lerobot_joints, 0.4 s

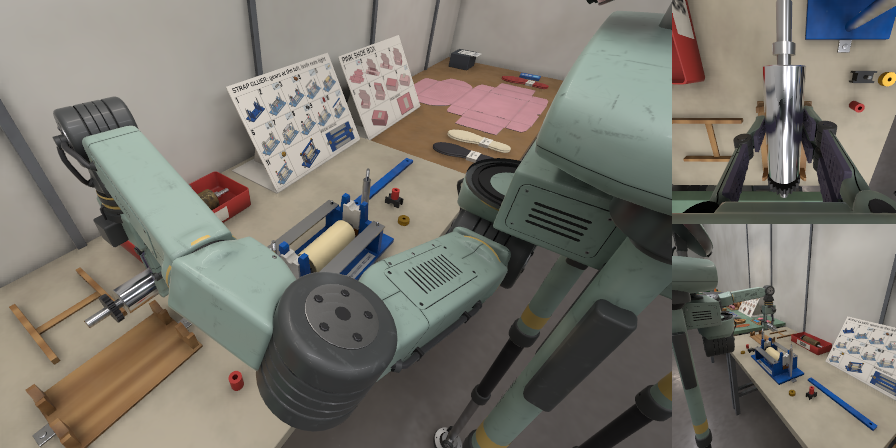R joints -86 105 79 93 74 99 80, 642 314 947, 0 0 -100, -100 1 0, 43. Torso joints 606. Base. Camera 195 463 1385, 44 -62 -65, -81 -59 3
{"j1.pos": -85.7, "j2.pos": 105.2, "j3.pos": 79.3, "j4.pos": 93.2, "j5.pos": 74.3, "j6.pos": 99.2, "j7.pos": 80.4, "grip.pos": 36, "t1.pos": 605.5, "forward.pos": 0.0, "left.pos": 0.0, "turn_left.pos": 0.0}

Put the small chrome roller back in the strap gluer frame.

{"j1.pos": -87.1, "j2.pos": 109.0, "j3.pos": 73.7, "j4.pos": 106.5, "j5.pos": 66.8, "j6.pos": 99.3, "j7.pos": 66.5, "grip.pos": 25, "t1.pos": 604.4, "forward.pos": 0.0, "left.pos": 0.1, "turn_left.pos": 0.0}
